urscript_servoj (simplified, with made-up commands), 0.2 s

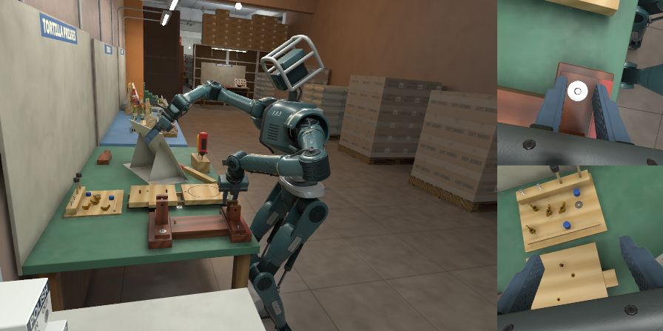R joints 111 22 -111 83 -108 62 71, 643 -94 1068, 65 -2 -76, -4 -100 0, 82. L joints 71 69 -90 127 -93 60 -36, 338 183 882, 0 -40 -92, -100 2 -1, 28. Torso joints 397. Base. Camera 652 1320 1387, -31 -91 -29, -95 29 8
right: servoj([1.9340, 0.3789, -1.9338, 1.4568, -1.8768, 1.0873, 1.2467])
right: rq_move(65)
left: servoj([1.2334, 1.2057, -1.5671, 2.2230, -1.6254, 1.0483, -0.6319])
left: rq_move(190)
set_torso([0.397])
set_base([0.000, 0.000, 0.0000])

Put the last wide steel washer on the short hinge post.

left: servoj([1.2677, 1.2231, -1.5354, 2.2471, -1.5783, 1.0918, -0.6254])
